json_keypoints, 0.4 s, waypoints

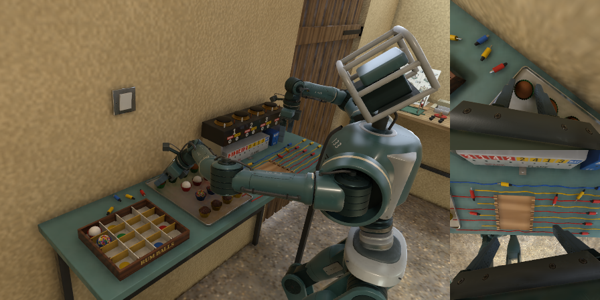R 357 -302 177, 0 -1 -100, 0 -100 1, 110. L 696 104 37, 65 14 -75, 22 -98 1, 41. Base. Camera 51 992 731, 36 -82 -45, -89 -45 10
{"right": {"points": [357.4, -301.0, 297.3, 356.9, -236.9, 176.8, 357.0, -366.9, 177.8]}, "left": {"points": [618.0, 87.3, 126.9, 702.2, 74.0, 37.1, 689.0, 133.4, 36.6]}, "base": [0.0, 0.0, 0.000]}

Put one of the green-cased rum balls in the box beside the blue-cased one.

{"left": {"points": [617.7, 88.2, 141.8, 701.7, 75.8, 52.0, 688.9, 133.5, 51.5]}, "base": [0.0, -0.2, 0.000]}
